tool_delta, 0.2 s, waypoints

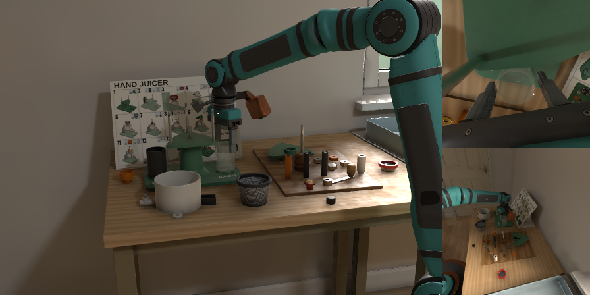R 0 415 1393, 0 100 0, -59 0 81, 67. Camera 505, -1 29 96, 100 3 0

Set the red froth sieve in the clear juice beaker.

R500500495500500500500
